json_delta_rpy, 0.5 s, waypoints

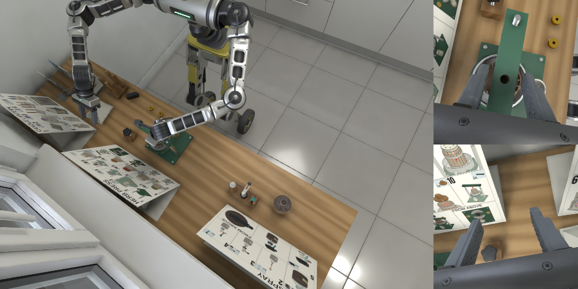R 630 -222 233, 57 0 -82, 0 -100 0, 62. L 539 48 167, -3 -57 -82, -100 6 0, 44. Base. Camera 699 616 1128, -24 -29 -93, -51 85 -13

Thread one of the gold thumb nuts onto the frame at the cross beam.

{"right": {"position": {"x": -45.4, "y": 16.7, "z": -22.9}, "rotation": {"roll": -0.2, "pitch": 5.9, "yaw": 15.0}, "grip": 0.41}, "left": {"position": {"x": -14.5, "y": 45.0, "z": 38.6}, "rotation": {"roll": 0.1, "pitch": 0.0, "yaw": 10.5}}}
